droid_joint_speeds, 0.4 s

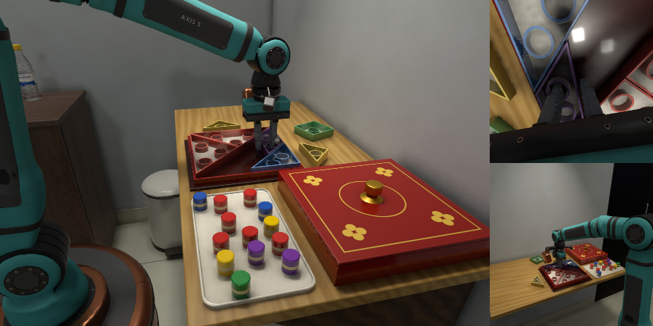R joints -16 1 112 0 66 -82, 623 160 31, 0 0 -100, -99 -14 0, 27. Camera 499 -579 366, 8 88 -46, 100 -10 0

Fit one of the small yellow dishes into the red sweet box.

[-0.17, -0.07, -0.09, 0.00, 0.16, -0.19, 0.76]
